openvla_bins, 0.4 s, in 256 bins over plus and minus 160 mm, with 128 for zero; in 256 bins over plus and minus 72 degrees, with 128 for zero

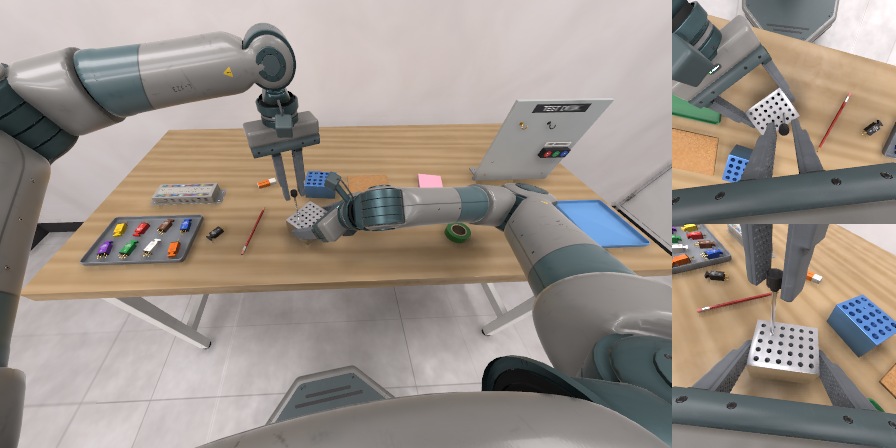R -67 -6 610, -58 8 81, 63 -59 51, 95. L -99 -76 525, 0 65 76, -91 31 -27, 24. Camera 493, 0 -65 -76

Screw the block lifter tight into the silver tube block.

128 128 128 128 128 128 177 128 128 127 128 72 64 49
